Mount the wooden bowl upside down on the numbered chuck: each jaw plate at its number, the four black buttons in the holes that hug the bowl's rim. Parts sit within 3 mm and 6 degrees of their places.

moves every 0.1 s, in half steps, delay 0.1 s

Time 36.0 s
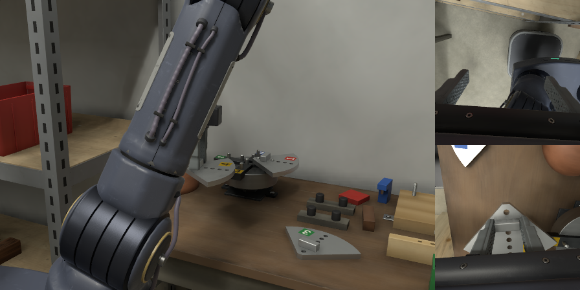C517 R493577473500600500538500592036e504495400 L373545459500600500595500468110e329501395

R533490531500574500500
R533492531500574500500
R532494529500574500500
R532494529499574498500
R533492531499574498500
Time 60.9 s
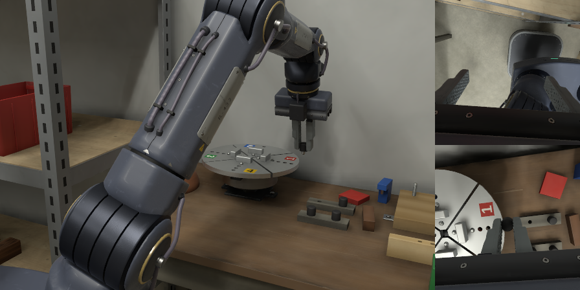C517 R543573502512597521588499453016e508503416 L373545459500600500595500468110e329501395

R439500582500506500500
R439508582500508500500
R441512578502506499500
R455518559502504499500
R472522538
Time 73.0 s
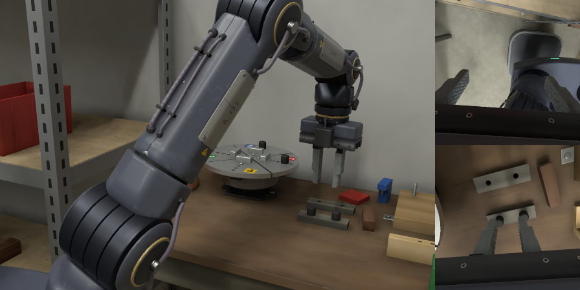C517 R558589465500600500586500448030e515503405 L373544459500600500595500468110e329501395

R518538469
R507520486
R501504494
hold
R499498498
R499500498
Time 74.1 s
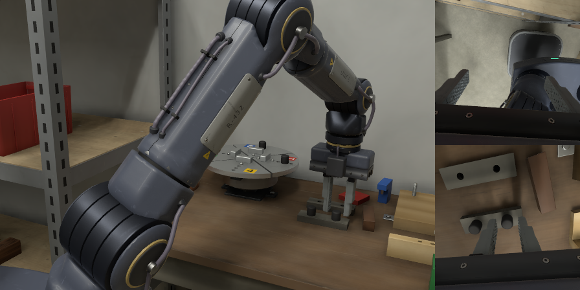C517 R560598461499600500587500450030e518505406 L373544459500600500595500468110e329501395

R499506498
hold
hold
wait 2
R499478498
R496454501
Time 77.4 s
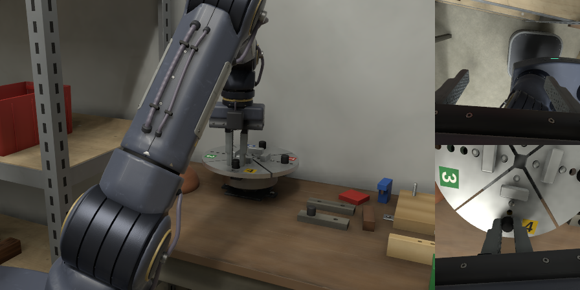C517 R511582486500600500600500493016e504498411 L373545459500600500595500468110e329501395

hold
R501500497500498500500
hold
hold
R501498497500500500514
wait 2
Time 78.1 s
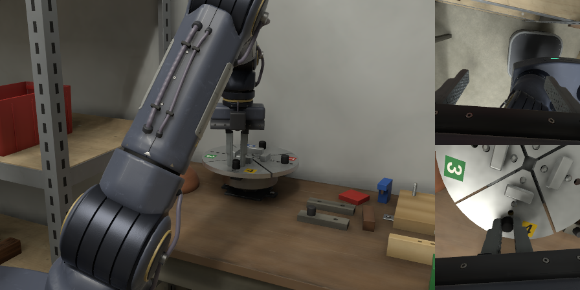C517 R511582486500600500600500498016e504499411 L373545459500600500595500468110e329501395

hold
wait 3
R499498498
hold
hold
R503476498
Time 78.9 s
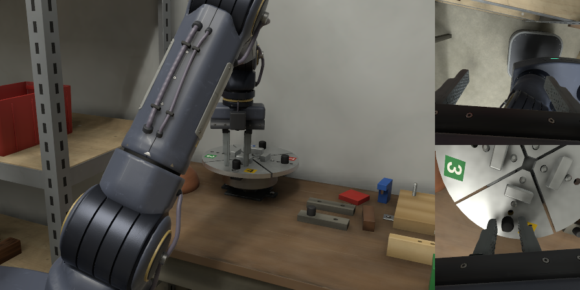C517 R511581486500600500600500498030e504499411 L373545459500600500595500468110e329501395

R512458492
R539462476
R573478461
R591498453
R591512453
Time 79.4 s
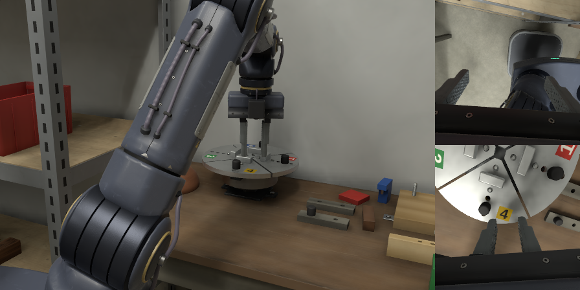C517 R525575479500600500600500498030e506497405 L373545458500600500595500468110e329501395

R590526452
R587536454
R578552458
R563564465500498500500
R538560477
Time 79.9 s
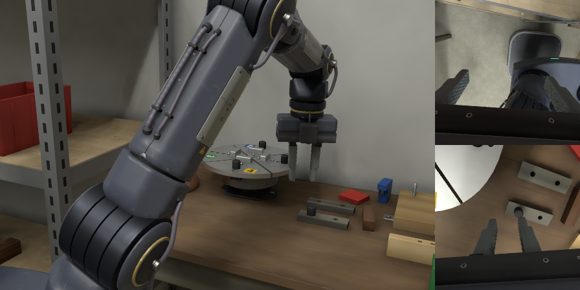C517 R547587467499600500600501499030e513500403 L373544458500600500595500468110e329501395

R517548489
R505526497
hold
hold
R499498498
R499500498
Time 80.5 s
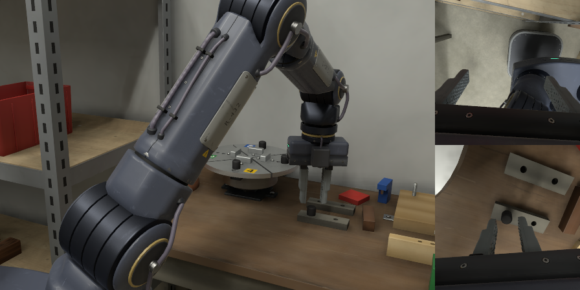C517 R549594466500600500600500499030e515502404 L373544459500600500595500468110e329501395

R497508499
R497516499
R499520498
R499520498500500500470
R499514498
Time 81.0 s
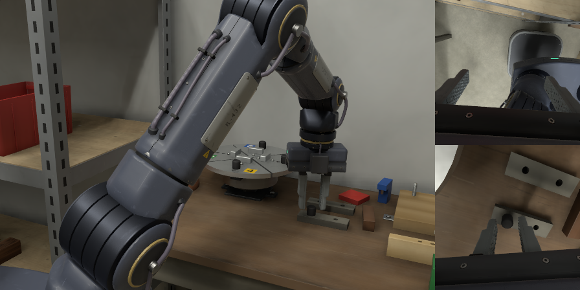C517 R549598466500600500600500499030e516503406 L373544459500600500595500468110e329501395

R499508498
hold
hold
hold
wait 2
R499480498
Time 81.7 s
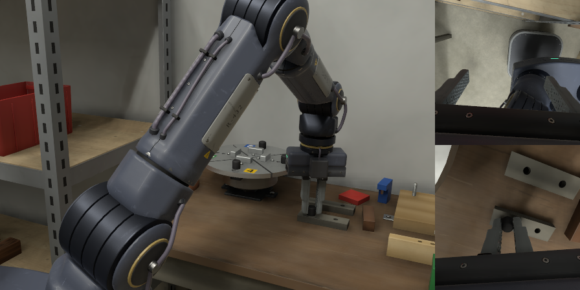C517 R549600466500600500600500499016e516503406 L373544459500600500595500468110e329501395

R497456499
R492430506
R484412513
R471410524
R458420538500498500500
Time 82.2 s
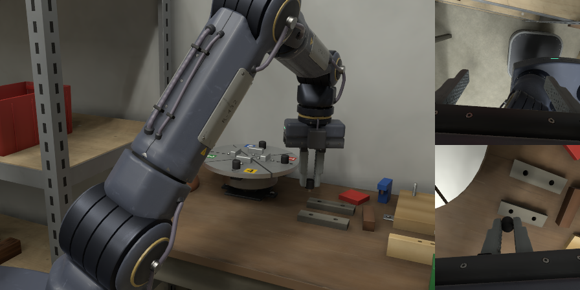C517 R545581470500600500600500499016e512500403 L373544458500600500595500468110e329501395

R445438551
R436460559
R429476567
R426488569500498500500e490514546
R424494570
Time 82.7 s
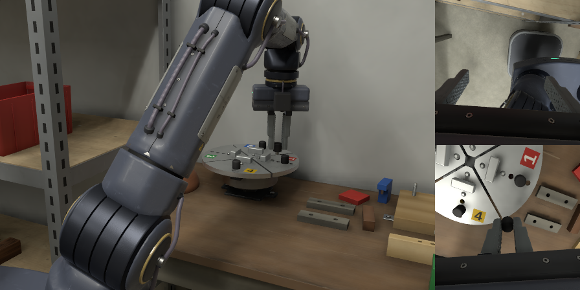C517 R528570487500600499600500500016e508501412 L373545459500600500595500468110e329501395

R426498569
R426500569
R426502569502498499500
R427510568
R433520562
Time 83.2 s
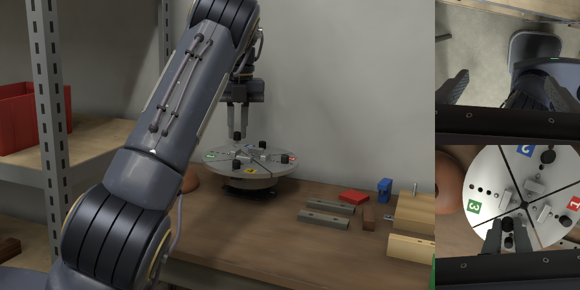C517 R507571506500600499600500502016e500507429 L372544459500600500595500468110e329501395

R453530541501500502500
R477532520
R492520506
hold
hold
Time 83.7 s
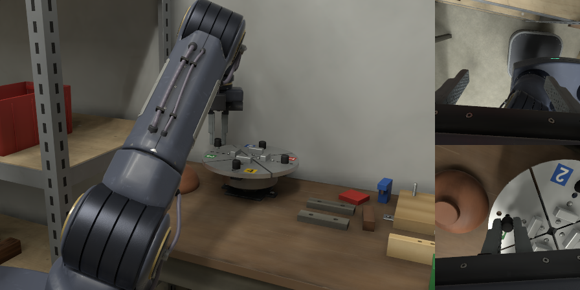C517 R500578513500600500600500502016e498511435 L372545459500600500595500468110e329501395

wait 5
R502500499
hold
hold
hold
R501502497
R499508498500502500500
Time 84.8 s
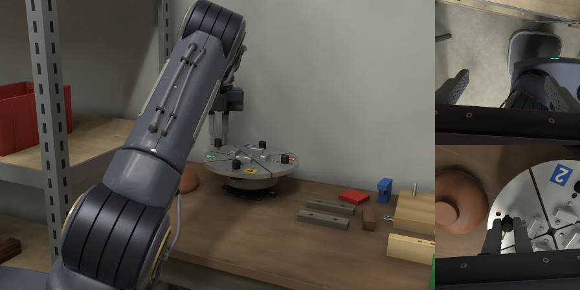C517 R501578513500600500600500502016e498511435 L372545459500600500595500468110e329501395

R499510498500510500500
R501510497500522500500
R501510497500536500500
R499510498500548500500
R501512497500552500500
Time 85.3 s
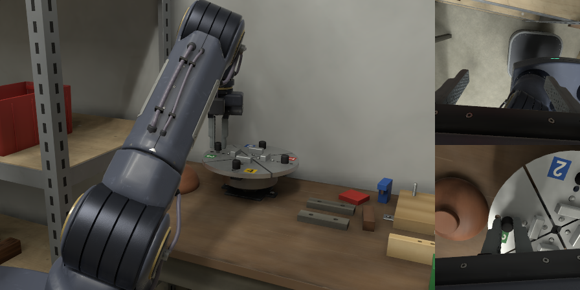C517 R501581513500600500598500481016e497511435 L372544458500600500595500468110e329501395

R501506497500548500500
R501502497500530500500
hold
R501502497500502500500
hold
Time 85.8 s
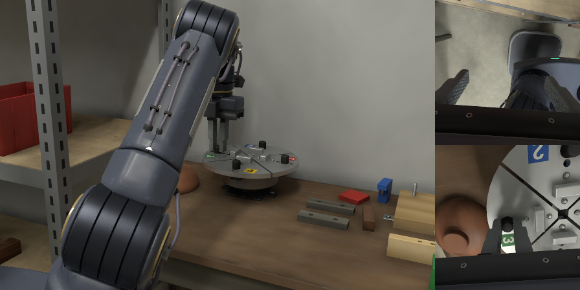C517 R501582513500600500589500454016e496511436 L372545459500600500595500468110e329501395

R501502497500500500514
R501500497
R501498497
hold
hold
hold
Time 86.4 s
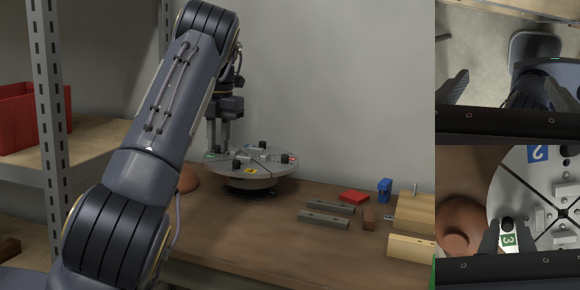C517 R501582513500600500588500453030e496511435 L372545459500600500595500468110e329501395

hold
hold
R499480498
R492462498500500500536
R466458499
R435468500500498500500
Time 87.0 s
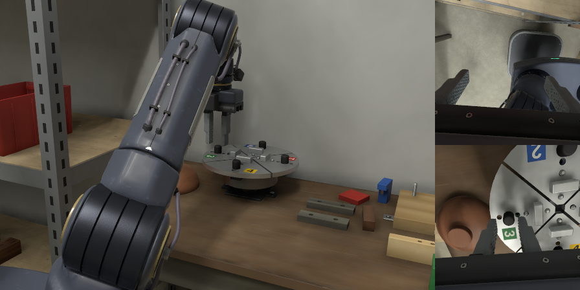C517 R498576513500600500588500453039e494509435 L373544459500600500595500468110e329501395

R415488502
R409512501
R413532500
R425542500500498500500
R451544499
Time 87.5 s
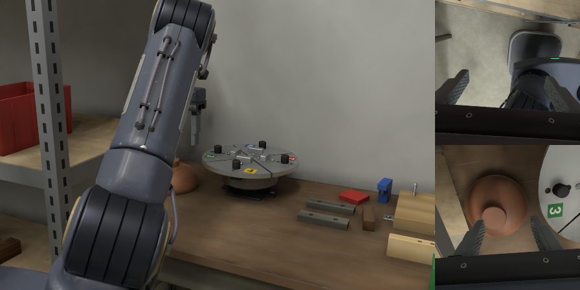C517 R474580514500600499589500455066e485508437 L372545459500600500595500468110e329501395

R480538499
R494522499
hold
hold
R501498497
R501500497
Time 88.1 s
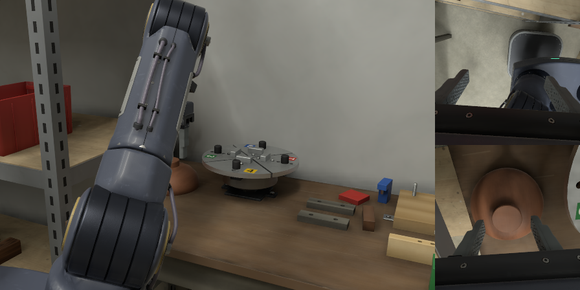C517 R472586514500600500589500455066e484509438 L372545459500600500595500468110e329501395

R501508497
R501514497
R502518499
R502518499500500500460
R501512497500500500460
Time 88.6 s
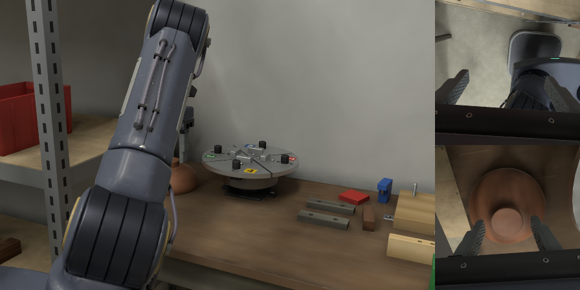C517 R472590514500600499589500455066e484510439 L372545459500600500595500468110e329501395

R501506497502500499460
hold
hold
R500498500500500500460
R499498498500500500490
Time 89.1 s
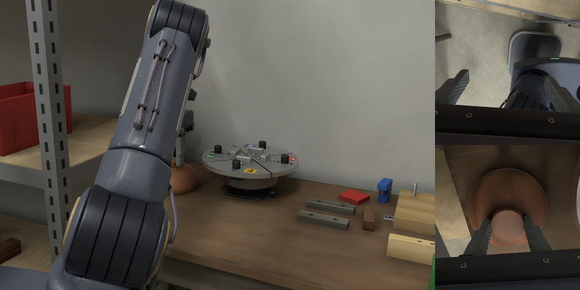C517 R472591514500600500589500455047e484510439 L372545459500600500595500468110e329501395

R501498497500500500490
R501498497500500500490
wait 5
R501478497
R502456499
R503428498
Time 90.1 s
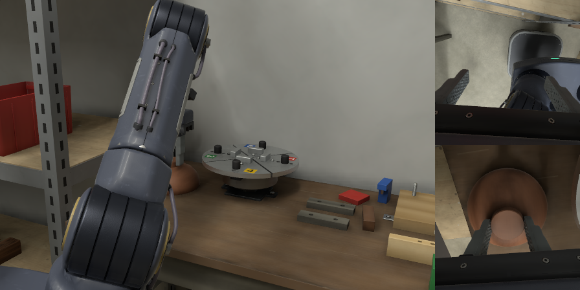C517 R472588514500600500589500455047e484509438 L372545459500600500595500468110e329501395

R505408497
R509396496498500501500
R517400493
R543422488
R571450484
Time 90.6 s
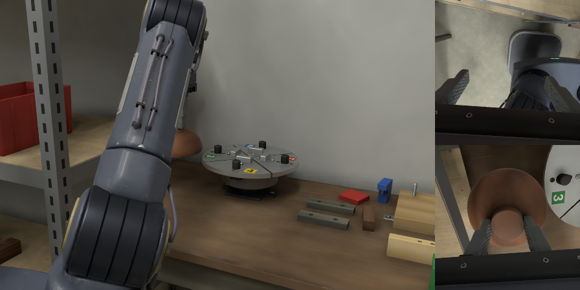C517 R475563513500600499589500455047e484506435 L372545459500600500595500468110e329501395

R593476481
R599494479498500501500
R603500477
R603502477
R603502477
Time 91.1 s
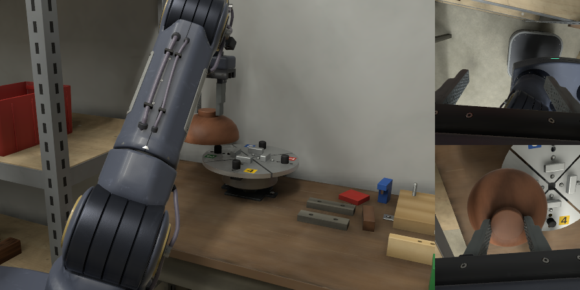C517 R501559508499600498589500455047e495506431 L372545459500600500595500468110e329501395

R595506480
R568516483
R543524488
R516516494
R503504498
